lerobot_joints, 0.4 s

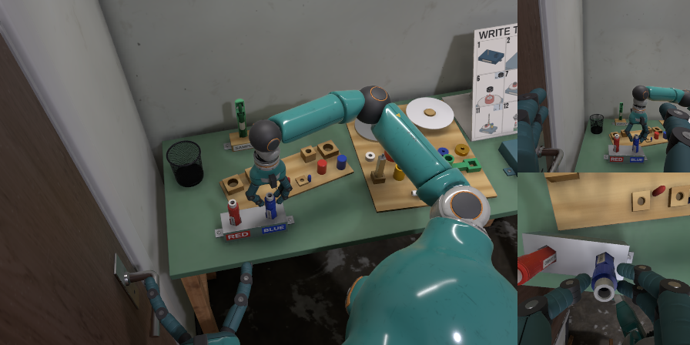R joints 123 51 -71 96 106 -98 -166, 485 -61 118, 0 0 -100, -50 -87 0, 30, tips 0 -24 146, 12 23 147, -12 23 147. L joints -15 75 99 134 -55 41 -86, 317 295 428, 77 -63 11, -63 -78 -3, 126, tips 0 75 145, 12 -74 147, -12 -74 147. Torso joints 402. Base. Camera 11 456 1068, 45 -46 -77, -76 -65 -6
{"right_j1.pos": 122.8, "right_j2.pos": 50.8, "right_j3.pos": -71.2, "right_j4.pos": 95.6, "right_j5.pos": 105.8, "right_j6.pos": -98.0, "right_j7.pos": -166.4, "right_grip.pos": 23, "right_thumb_x.pos": 0.0, "right_thumb_y.pos": -23.9, "right_thumb_z.pos": 145.5, "right_index_x.pos": 11.5, "right_index_y.pos": 23.1, "right_index_z.pos": 146.5, "right_middle_x.pos": -11.5, "right_middle_y.pos": 22.5, "right_middle_z.pos": 147.0, "left_j1.pos": -15.2, "left_j2.pos": 74.6, "left_j3.pos": 99.3, "left_j4.pos": 134.0, "left_j5.pos": -54.7, "left_j6.pos": 40.9, "left_j7.pos": -85.8, "left_grip.pos": 100, "left_thumb_x.pos": 0.0, "left_thumb_y.pos": 75.1, "left_thumb_z.pos": 145.4, "left_index_x.pos": 11.5, "left_index_y.pos": -74.1, "left_index_z.pos": 146.5, "left_middle_x.pos": -11.5, "left_middle_y.pos": -74.1, "left_middle_z.pos": 146.5, "t1.pos": 401.7, "forward.pos": 0.0, "left.pos": 0.0, "turn_left.pos": 0.0}

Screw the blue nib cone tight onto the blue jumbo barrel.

{"right_j1.pos": 122.8, "right_j2.pos": 50.8, "right_j3.pos": -71.2, "right_j4.pos": 95.6, "right_j5.pos": 105.8, "right_j6.pos": -98.0, "right_j7.pos": -166.3, "right_grip.pos": 6, "right_thumb_x.pos": 0.0, "right_thumb_y.pos": -21.9, "right_thumb_z.pos": 145.3, "right_index_x.pos": 11.5, "right_index_y.pos": 14.9, "right_index_z.pos": 146.5, "right_middle_x.pos": -11.5, "right_middle_y.pos": 15.8, "right_middle_z.pos": 146.7, "left_j1.pos": -15.2, "left_j2.pos": 74.6, "left_j3.pos": 99.3, "left_j4.pos": 134.0, "left_j5.pos": -54.7, "left_j6.pos": 40.9, "left_j7.pos": -85.8, "left_grip.pos": 100, "left_thumb_x.pos": 0.0, "left_thumb_y.pos": 75.2, "left_thumb_z.pos": 145.4, "left_index_x.pos": 11.5, "left_index_y.pos": -74.1, "left_index_z.pos": 146.5, "left_middle_x.pos": -11.5, "left_middle_y.pos": -74.1, "left_middle_z.pos": 146.5, "t1.pos": 401.7, "forward.pos": 0.0, "left.pos": -0.1, "turn_left.pos": 0.0}
